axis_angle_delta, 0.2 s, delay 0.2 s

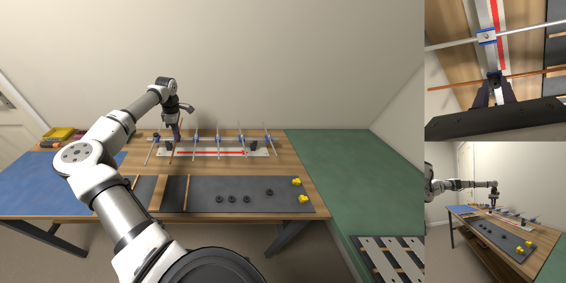R 817 168 913, 0 -2 -100, -100 -5 0, 24. Base. Head 0 42. Camera 254 0 1367, 74 0 -67, 0 -100 0

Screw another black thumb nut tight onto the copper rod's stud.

position: 0.0 0.1 0.0; rotation: 0.00 -0.01 -1.00 56.7; gripper: 1.6
